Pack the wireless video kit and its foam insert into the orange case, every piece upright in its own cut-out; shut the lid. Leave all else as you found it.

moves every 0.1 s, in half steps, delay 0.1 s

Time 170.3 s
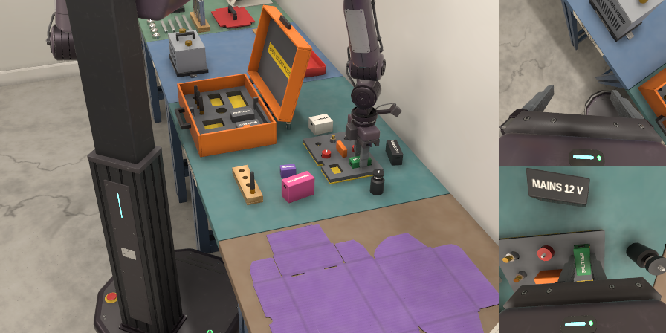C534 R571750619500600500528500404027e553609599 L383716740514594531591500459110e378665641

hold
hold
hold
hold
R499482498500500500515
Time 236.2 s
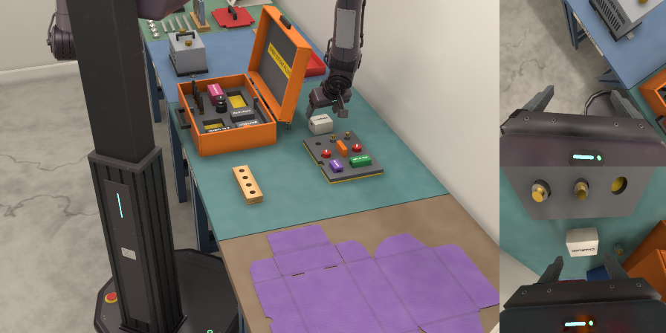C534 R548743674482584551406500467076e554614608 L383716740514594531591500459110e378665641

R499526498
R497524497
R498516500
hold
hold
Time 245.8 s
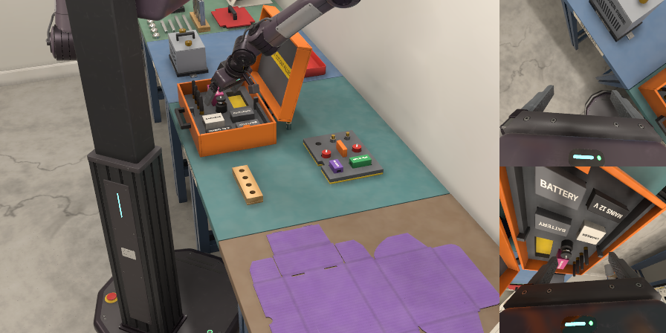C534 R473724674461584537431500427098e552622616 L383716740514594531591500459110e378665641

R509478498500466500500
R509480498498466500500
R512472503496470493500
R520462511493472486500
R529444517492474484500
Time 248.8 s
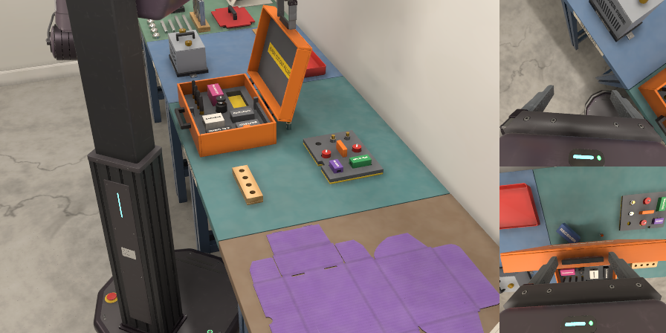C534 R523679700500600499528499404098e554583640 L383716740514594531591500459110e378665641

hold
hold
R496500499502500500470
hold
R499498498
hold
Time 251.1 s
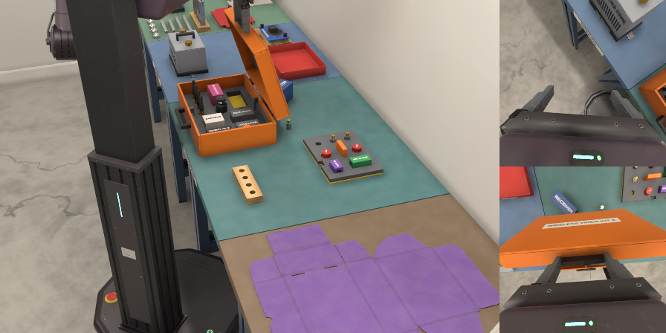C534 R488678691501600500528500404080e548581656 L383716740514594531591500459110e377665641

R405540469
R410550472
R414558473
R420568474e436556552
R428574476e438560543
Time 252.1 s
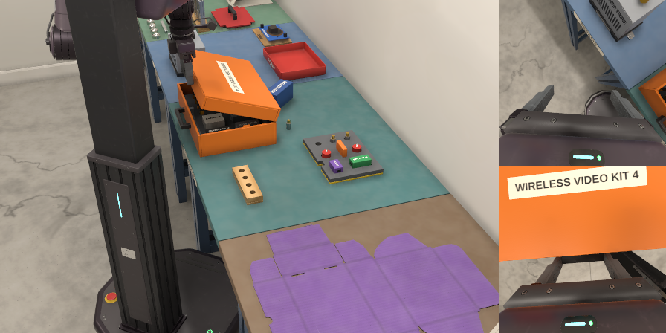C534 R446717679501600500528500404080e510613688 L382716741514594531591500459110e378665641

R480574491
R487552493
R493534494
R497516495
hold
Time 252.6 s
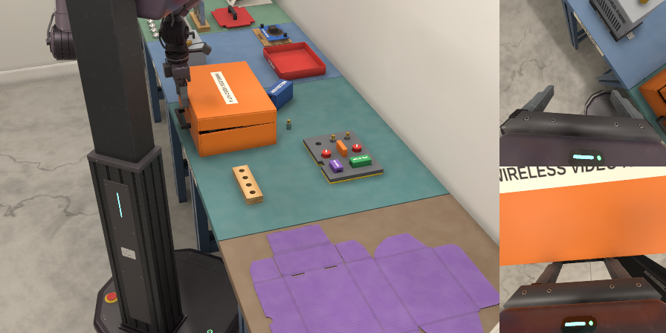C534 R443730678501600500528500404080e506622687 L383716741514594531591500459110e378665641

hold
R499498496500500502518
hold
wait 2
R502498500500500502500
hold
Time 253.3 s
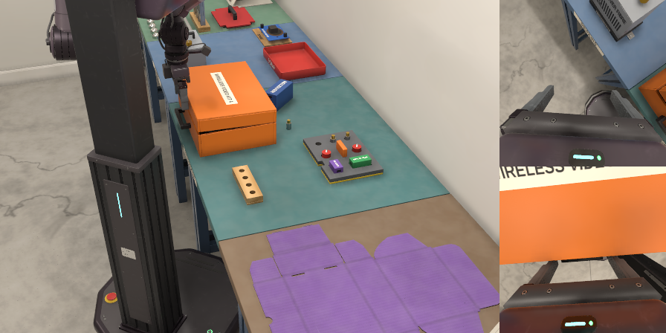C534 R443730677501600500528500404098e506622687 L382716740514594531591500459110e378665641

hold
hold
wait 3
R503500497
hold
hold
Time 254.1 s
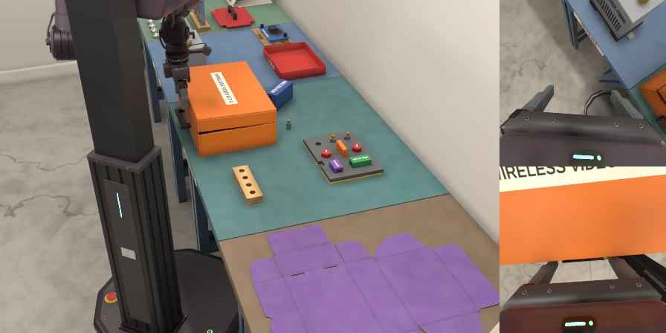C534 R443730678500600500528500404098e506622686 L382716741514594531591500459110e378665641

hold
R500478498
R500456498
R505432497e512456511
R514424495500500500460
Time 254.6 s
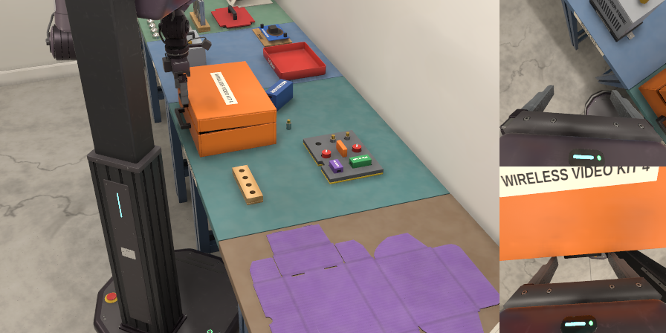C534 R443721678500600500528500404098e508617688 L382716741514594531591500459110e377665641

R550450496500498500460
R590486495500498500460
R612504494
R615510493
R611512494500498500460e598490419
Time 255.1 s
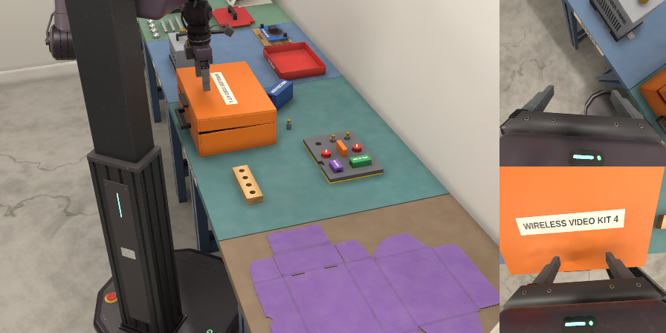C534 R466716677500600500529500404074e529607678 L383716741514594531591500459110e377665641

R608512495500498500460e600510392
R609512493500498500473e589514379
R609512493e570498387
R611514494e552494393
R611514494500498498500e540490403
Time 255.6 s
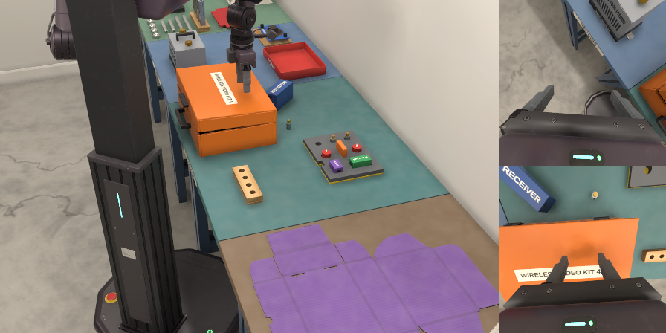C534 R496720676499600500530500405042e551607648 L383716740514594531591500459110e377665641

R608518495e530494410
R606526497500498500500e518500426
R592548495500498500500
R571564497
R539572499
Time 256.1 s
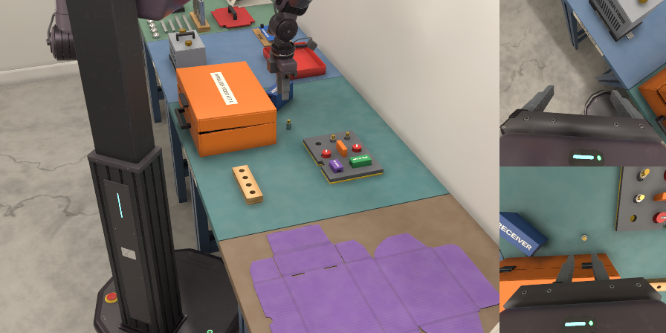C534 R523731675499600500531500405032e556609632 L383716740514594531591500459110e378665641

R512572501
R498556500
R496534499
R497516497
R499504498
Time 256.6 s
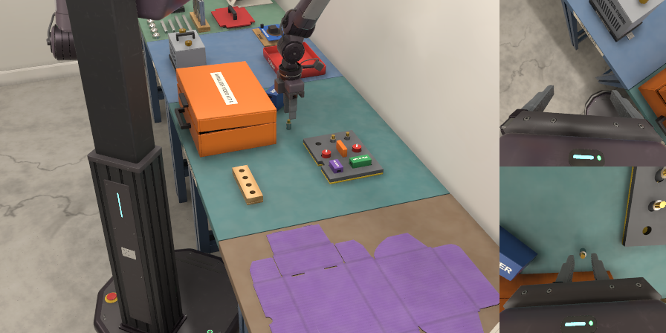C534 R525744675500600500532500405032e553615636 L383716741514594531591500459110e378665641

hold
hold
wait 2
R496498499
R496498499
R496498499
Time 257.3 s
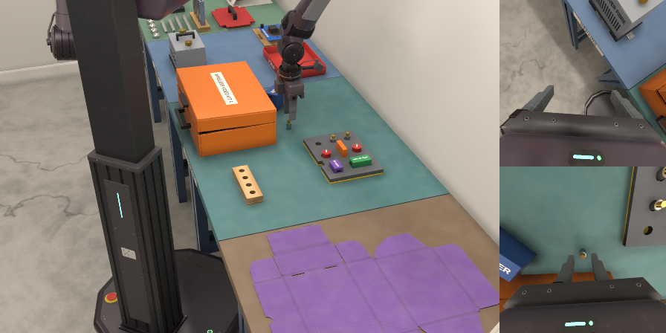C534 R524744675500600500531500405032e553616637 L383716740514594531591500459110e378665641

hold
R498498500
hold
R496502499
R495508497500498498500
R497516497
R497526497
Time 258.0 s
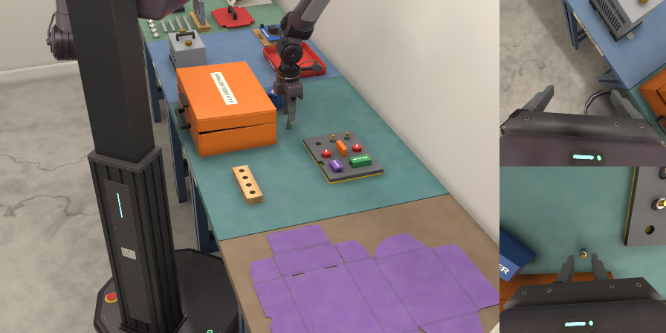C534 R524746675500600500532500405032e552617638 L383716740514594531591500459110e378665641

R498528500
R498524500
R498514500
hold
R499500498
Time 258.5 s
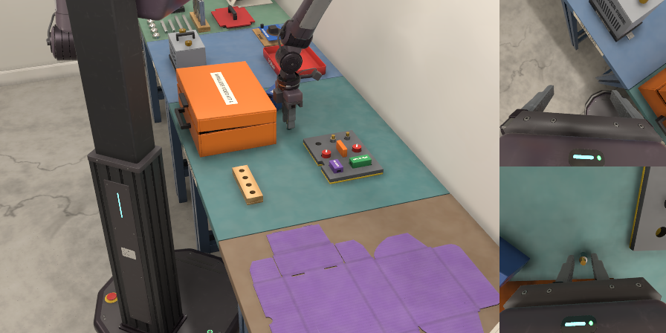C534 R524751675500600500532500405032e550621640 L383716740514594531591500459110e378665641

R499500498500500500468
hold
hold
hold
hold
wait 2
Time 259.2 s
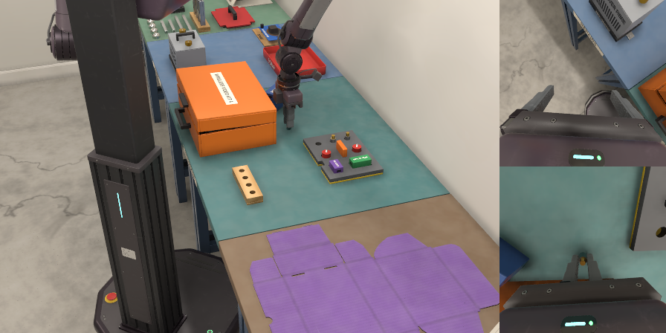C534 R524752675500600500532500405015e550621640 L383716740514594531591500459110e378665641

hold
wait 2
R500482498
R504466493
R514458477
R525462457e521472439
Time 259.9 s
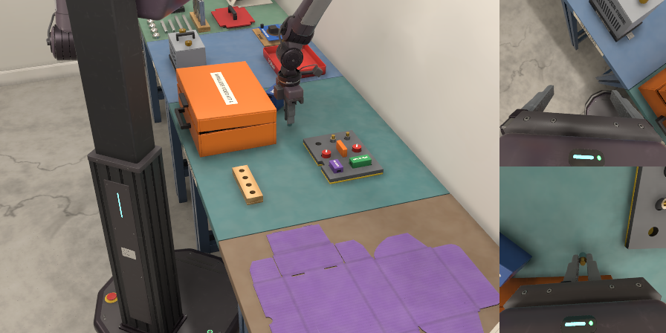C534 R525747674500600500532500405014e552618638 L383716741514594531591500459110e378665641

R540474436e517476420
R551484424
R554492422
R548498427
R540500438
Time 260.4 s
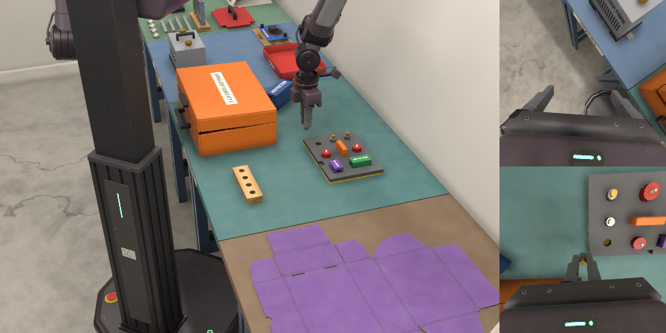C534 R538742654500600500532500405014e556610615 L383716740514594531591500459110e377665641

R533502450e497492454
R523504466e497498470
R513506479e498500489
R504504491
hold
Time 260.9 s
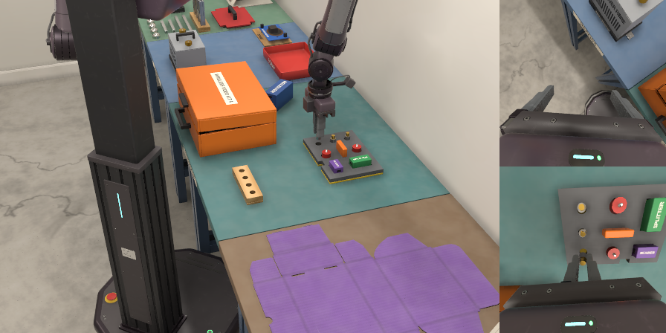C534 R544743645500600500532500405014e555609608 L383716740514594531591500459110e377665641

hold
hold
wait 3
R498506500
R498514501
R498522501
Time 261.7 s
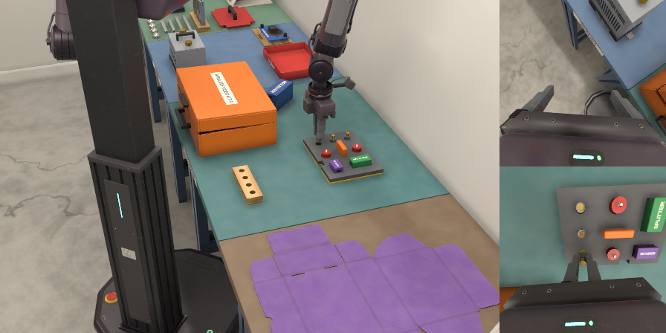C534 R544745646500600500532500405014e555610610 L383716740514594531591500459110e377665641

R498524500
R499520498
R498514500
R496508499
hold
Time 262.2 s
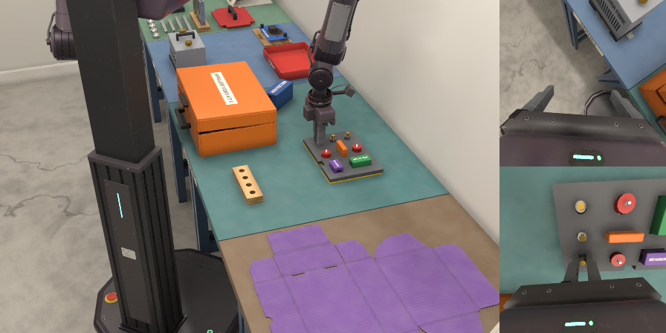C534 R544750646500600500532500405014e555613613 L383716740514594531591500459110e377665641

hold
R498500500500500500511
hold
hold
hold
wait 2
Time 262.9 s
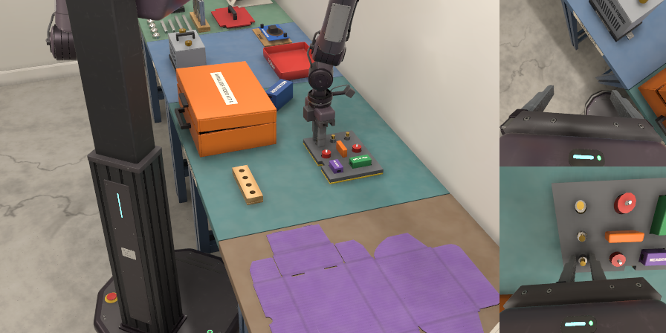C534 R544750646500600500532500405025e555613613 L383716740514594531591500459110e377665641

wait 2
R498478500500500500539
R497458503500498500500
R489444520500490500500
R480442540500482500500
R471456569500478500500
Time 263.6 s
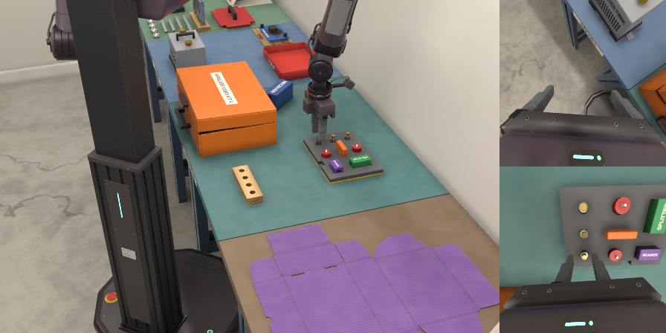C534 R544743648500600500535500406042e555609609 L383716740514594531591500459110e377665641

R464474590500478500500e504512561
R459488601500478500500e501520582
R461496602500478500500e495522589
R460498599500476500500
R458498597500478500500
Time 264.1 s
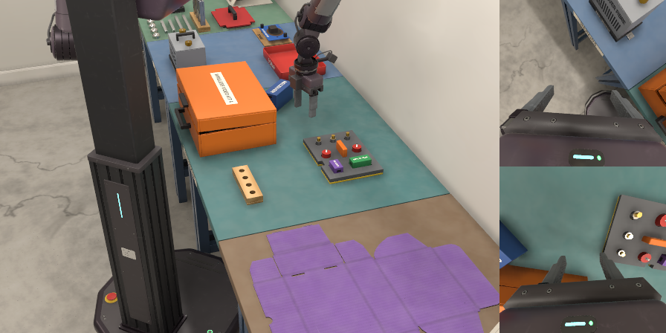C534 R535737672500600500554500416064e556612625 L383716741514594531591500459110e378665642

R458498597500478500500
R460498599500478500500
R460498599500478500500
R460498597500478500500
R465498584500476500500
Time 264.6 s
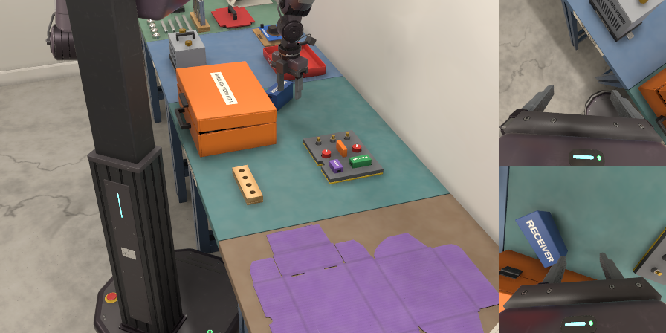C534 R524736699500600500571500429064e548617649 L383716740514594531591500459110e378665641

R471498567502476499500
R480498547502478499500
R489500528500480500500e475498537
R495500513500488500500
hold
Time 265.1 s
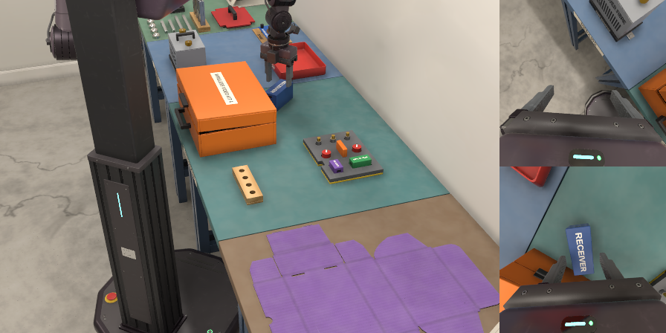C534 R517737716500600500584500446064e539619664 L383716740514594531591500459110e377665641

R500498498
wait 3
R500500498
R501500496
hold
hold
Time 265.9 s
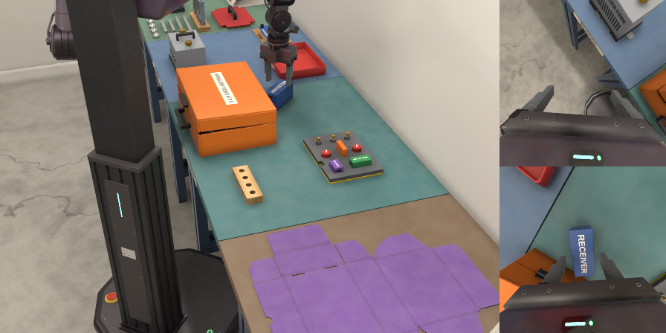C534 R517737717500600500585500447064e539619664 L383716741514594531591500459110e377665641

hold
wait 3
R500508500500498500500
R500518500
R498528500
R498532500
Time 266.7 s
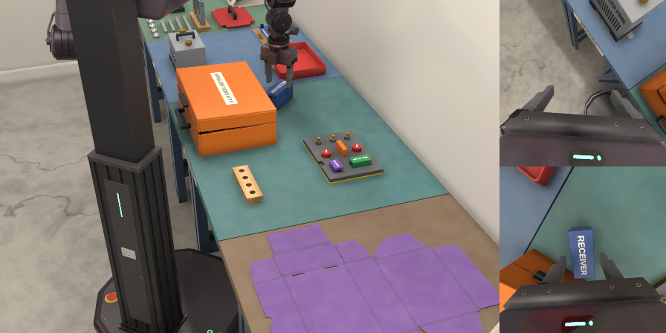C534 R518739717500600500586500448064e538620665 L383716740514594531591500459110e377665641

R499534498
R499534498
R499528498
R499520498
hold
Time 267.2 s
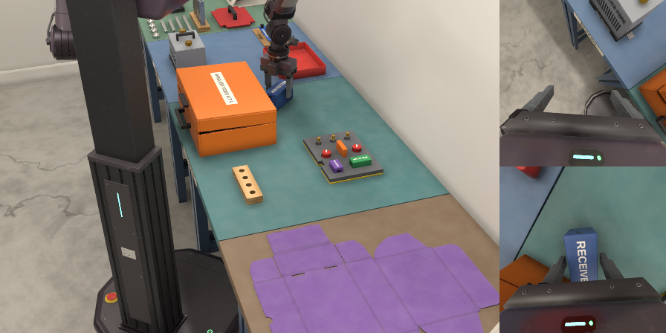C534 R517748717500600500585500448064e533626666 L383716741514594531591500459110e377665641

R500502498
hold
R500498498502500500460
R498498500502500500460
R500498500500500500460
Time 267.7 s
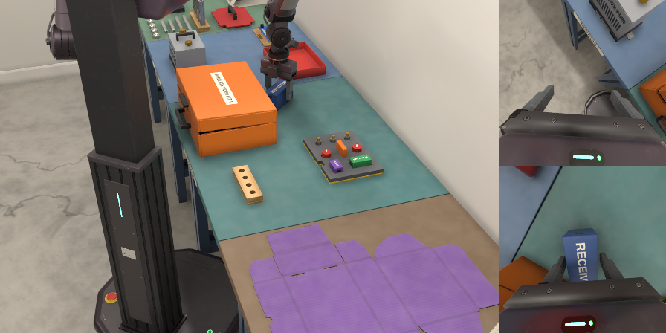C534 R517750717500600500586500448064e533627666 L383716741514594531591500459110e377665641

R499498498
hold
R500498498500500500460
R500498498500500500490
R500498498500500500490
R499498498500500500490
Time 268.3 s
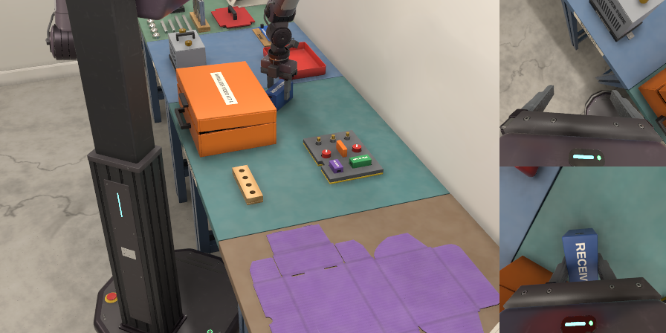C534 R518750717500600500586500448048e533627666 L383716741514594531591500459110e377665641

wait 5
R501478496
R503460488
R514454466
R524458436
R533470413
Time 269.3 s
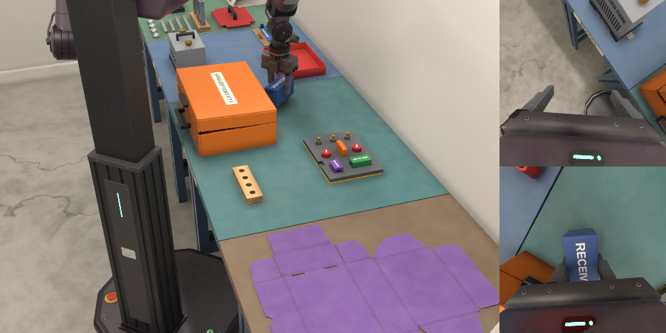C534 R519743714500600500586500448048e538622663 L383716741514594531591500459110e377665641

R538484402
R539494398
R539498398e534478428
R539500398e529474429
R537498400
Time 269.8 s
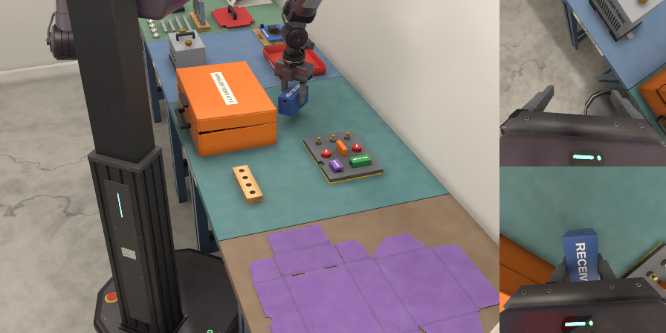C534 R529740688500600500586500448048e552615642 L383716740514594531591500459110e377665641

R531496396
R523498395e512486408
R510498391e504492408
R495498392
R470496402
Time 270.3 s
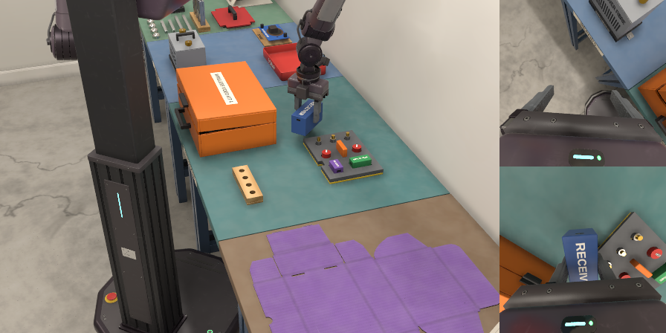C534 R537740659500600500586500448048e556610618 L383716740514594531591500459110e378665641

R447496413
R425498426
R414502438e493512478
R423510453e493522488
R439518463
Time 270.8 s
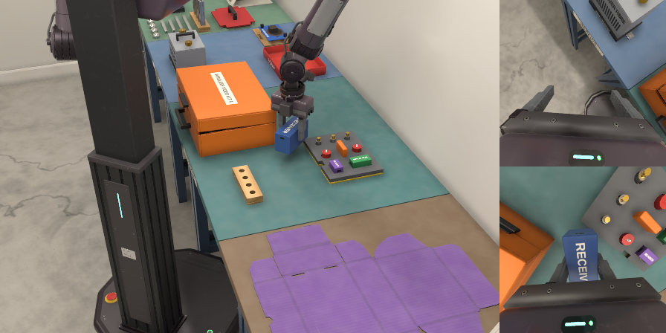C534 R522740637500600500586500448048e555609605 L383716740514594531591500459110e378665642

R462524477
R484524490
R495514497
hold
hold
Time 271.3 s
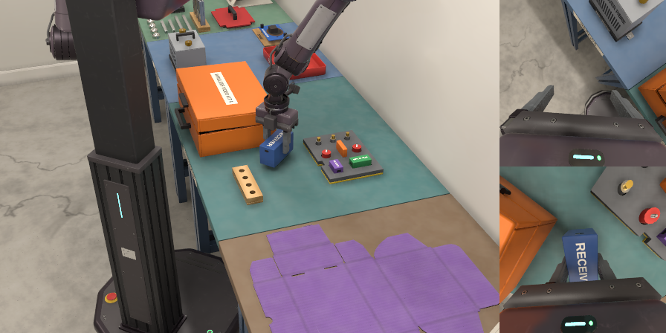C534 R513746632500600500586500448048e554615607 L383716740514594531591500459110e377665641

hold
hold
hold
R498496501
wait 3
R496504499
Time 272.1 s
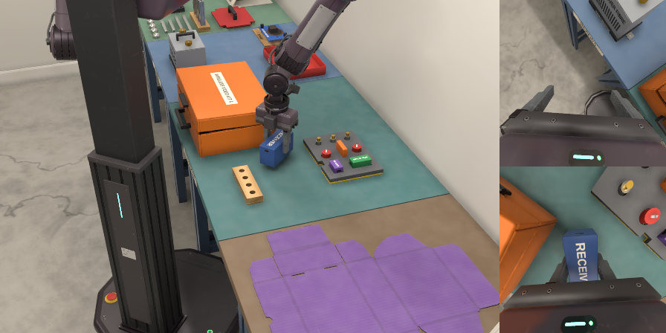C534 R513746632500600500586500448048e554615607 L383716740514594531591500459110e377665641

R494510499
R494512499
R496510499
R499506498
R499502498
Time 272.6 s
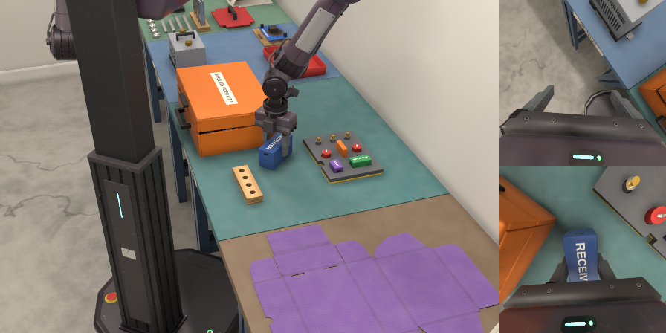C534 R513749632500600500586500448048e553617609 L383716740514594531591500459110e377665641

R498500500
hold
hold
R498498500500500500510
R498498500500500500509
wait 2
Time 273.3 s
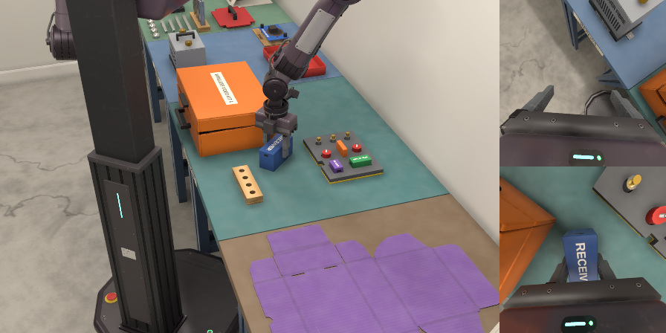C534 R513749632500600500586500448048e553617609 L383716740514594531591500459110e377665641

hold
hold
hold
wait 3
R496480499500500498540
R496456499500500498540
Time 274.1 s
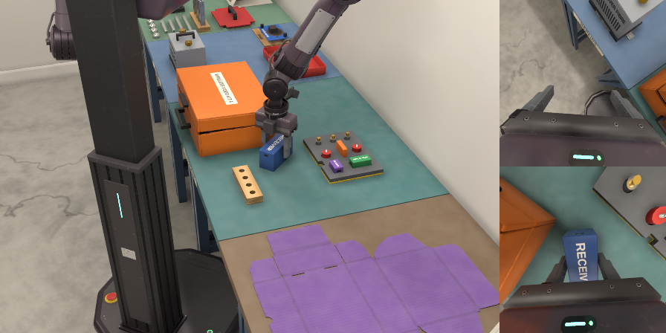C534 R513748632500600500586500448057e553616608 L383716740514594531591500459110e377665641

R499432498500500500540
R499416498500502500540
R491404504500506500540
R479402511500512500534
R452420528500518500500
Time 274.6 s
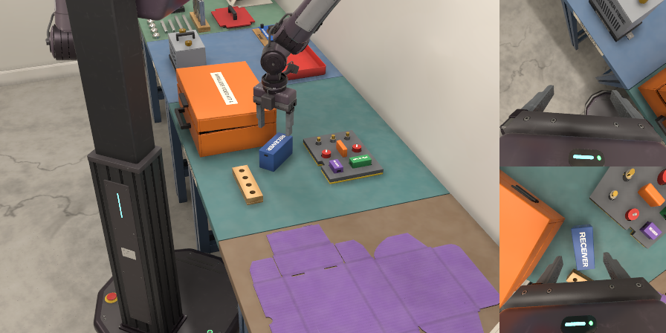C534 R511725633500600500583500444092e553602595 L383716740514594531591500459110e377665641

R427446546500520500500
R412468557500522500500e517558599
R407484560498522500500e511578634
R409494560498522500500e491586650
R405498559500524500500e468586651
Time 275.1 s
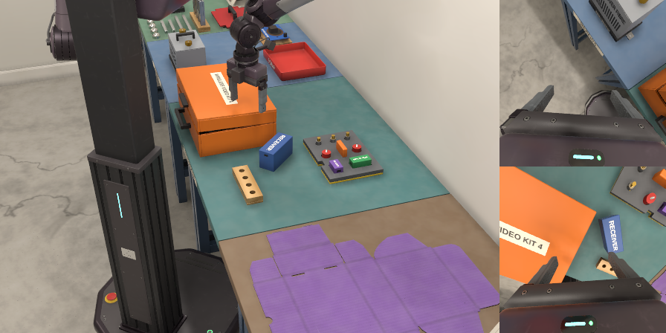C534 R491717646500600500572500431098e555612613 L383716741514594531591500459110e378665642

R406498558500524500500
R402498555500524500500
R402500557500524500500e419542639
R404500557500524500500e411508645
R407498560500524500500e406486636
